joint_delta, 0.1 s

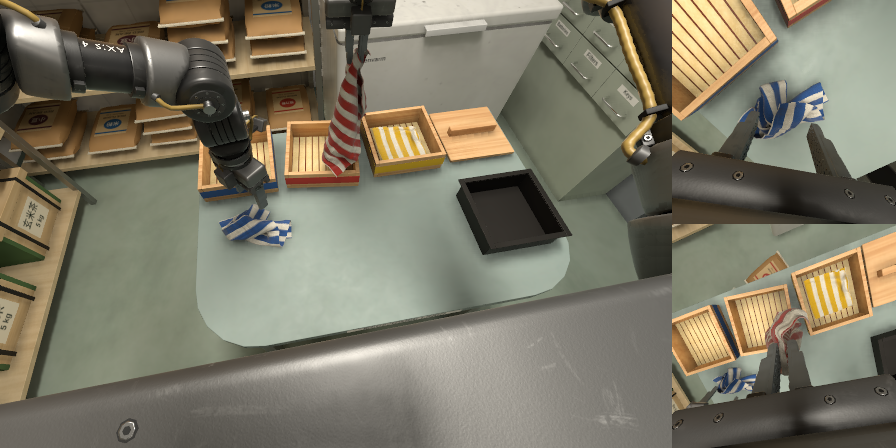R joints 113 7 -120 62 -72 24 152, 676 -153 321, 17 -2 -99, -11 -99 0, 10. L joints 98 8 -122 90 -59 7 122, 531 100 122, 0 0 -100, -77 -64 0, 59. Torso joints 803. Camera 115 -12 682, 48 -9 -87, -18 -98 0

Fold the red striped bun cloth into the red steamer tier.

R495490496472502505498495 L500500500500500500501500
